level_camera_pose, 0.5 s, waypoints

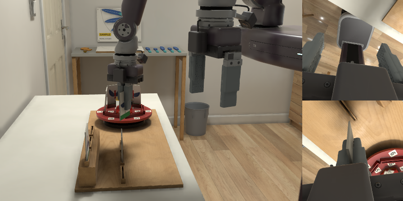R -75 309 1003, -2 100 -3, -93 0 38, 6. L 114 170 635, 0 100 0, -41 0 91, 94. Base. Camera 444, 0 28 96, 100 -1 0
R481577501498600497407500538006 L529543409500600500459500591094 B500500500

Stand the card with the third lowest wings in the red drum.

R486572519497600494473505596000 L528543409500600500459500591094
